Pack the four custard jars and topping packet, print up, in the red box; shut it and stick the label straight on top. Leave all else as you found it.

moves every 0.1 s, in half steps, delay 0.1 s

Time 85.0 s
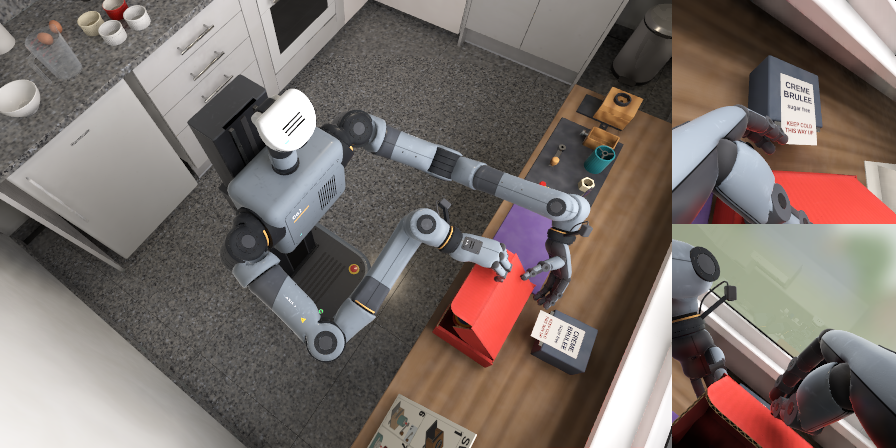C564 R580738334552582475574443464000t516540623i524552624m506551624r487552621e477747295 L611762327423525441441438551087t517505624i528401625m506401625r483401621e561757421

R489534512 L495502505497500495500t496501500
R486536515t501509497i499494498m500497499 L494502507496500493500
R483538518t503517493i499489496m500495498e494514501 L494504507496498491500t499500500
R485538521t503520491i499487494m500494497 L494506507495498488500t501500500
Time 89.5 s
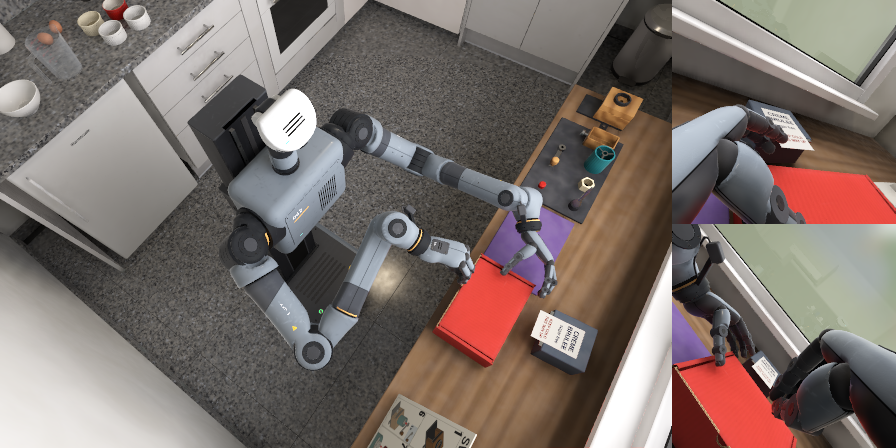C564 R559748332534589470589459480000t516541622i524552625m506551624r487552621e467755290 L607766335447539425420505559090t514506623i529399625m506400625r483399621e547779441

R460494387500476533500 L502510558533490475500
R453494390500476527500 L490534557540486473500
R446494394499476520500 L478544546540484473500
R439494396500476516500 L472544532534486478500
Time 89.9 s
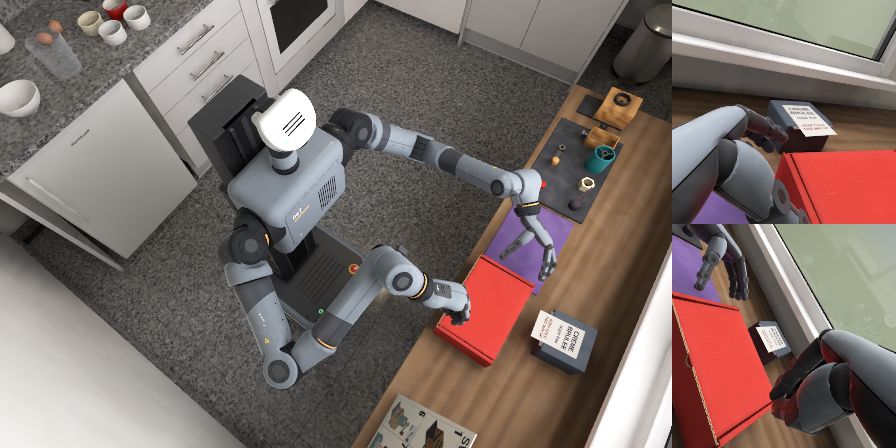C564 R550746308517595474598482498000t516541622i524552625m506551624r487552621e451751280 L608769347460564434418507556091t516507624i529399625m506399625r483399621e547776451

R432494399501478513500 L472538520527490482500
R427494404500480510500 L484522508515494489500
R423494411498482508500
R422494423496484507500 L498500500
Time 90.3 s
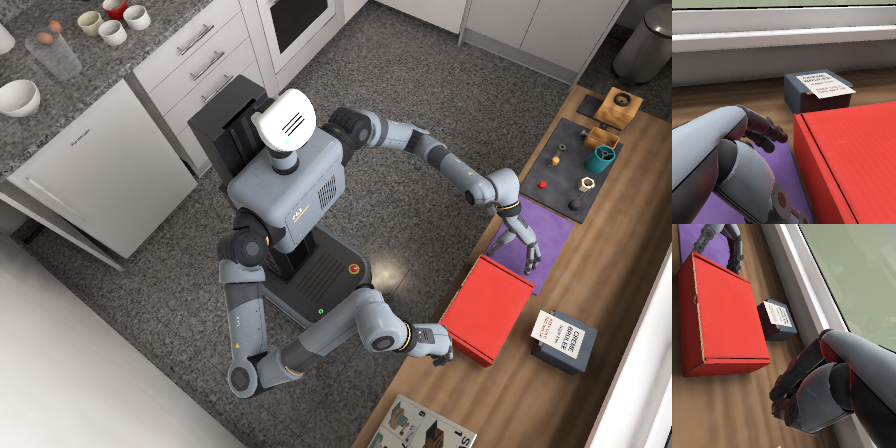C564 R535745285512596476598492515000t516541622i524552625m506551624r487552621e433749276 L603777352476580446414507550092t516507623i529399625m506399625r483399621e544776458

R429496437495488505500 L500500500
R447498456497492503500
R469500474497496503500
R488502489 L501500502
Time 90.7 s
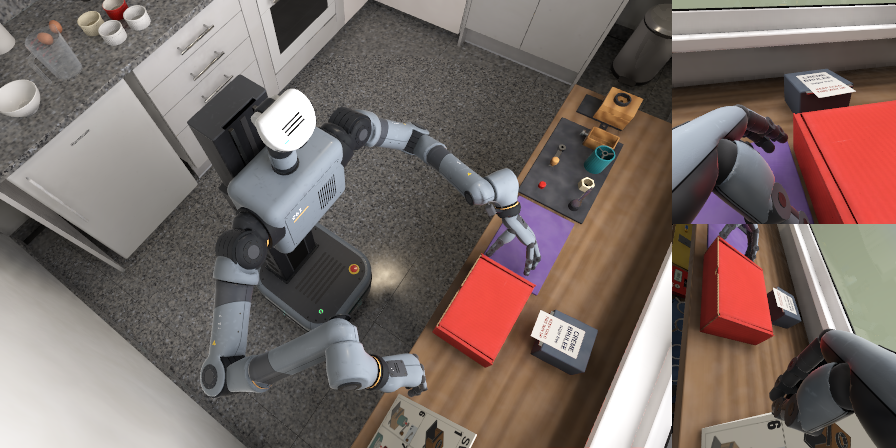C564 R520744271512596475597495525000t516541622i524552625m506551624r487552621e418748276 L603777352475580446414507550092t516507623i529399625m506399625r483399621e544776458

R499500498500500502500
hold
R498500500 L499500498
hold
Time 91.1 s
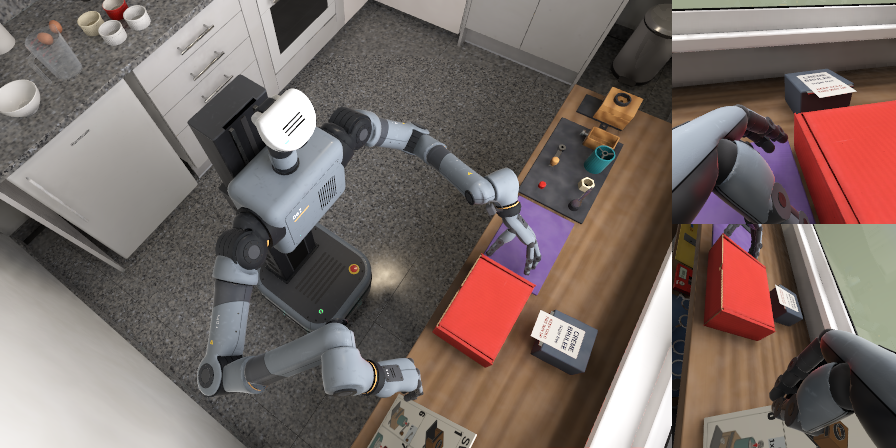C564 R518744270511596474596496526000t516541622i524552625m506551624r487552621e417747276 L603777352475580446414507550092t516507623i529399625m506399625r483399621e544776459

L499500498
L494502490
L486504480
L478502464
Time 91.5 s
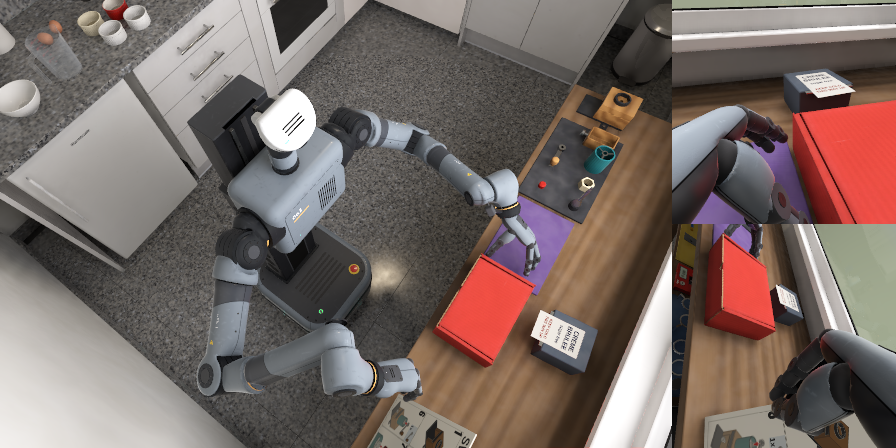C564 R518744269510596474596497526000t516541622i524552625m506551624r487552621e417748276 L603778351475580446414507550092t516507623i529399625m506399625r483399621e544776458

R500500500 L471502450
L466502438
L463500433t501500500
L463500431
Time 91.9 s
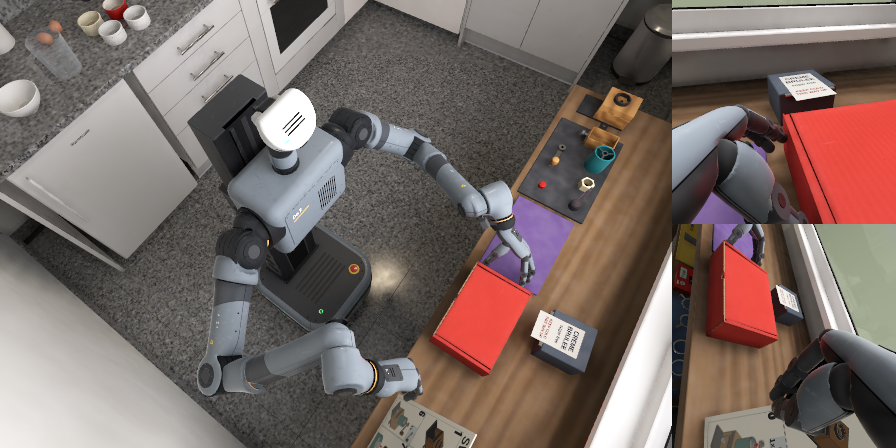C564 R518744270510596474596497526000t516541622i524552625m506551624r487552621e417747276 L597778341475580446414507550092t516508623i529399625m506399625r483399621e545778452

L465500434
L469500441t502499501
L474500448
L479500460
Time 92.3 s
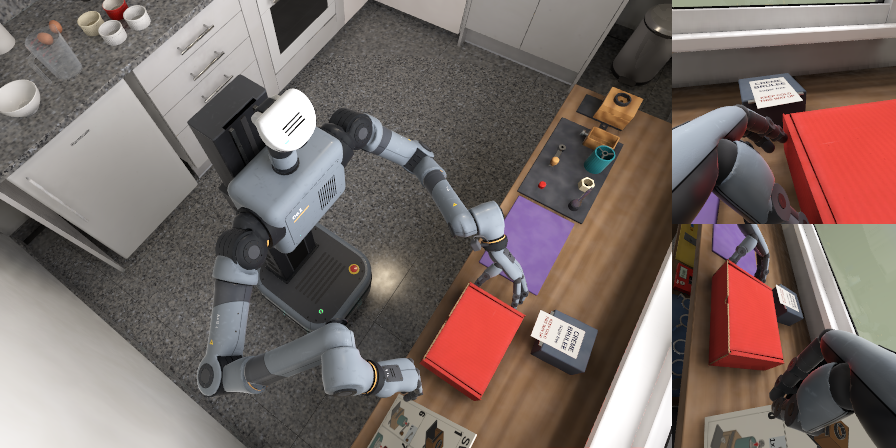C564 R518744269510596474596497526000t516541622i524552625m506551624r487552621e417748276 L590778328475581446414507550092t516508623i529399625m506399625r483399621e546780441

L487498476500500498500t501498501i500502500m500502500r500503500
L501490496501498494500t500493500i499508500m500508500r501509500
L517482508501496488500t500490500i499511500m500512500r501512500
L525476506504494476500t500490500i499510500m500512500r501512500
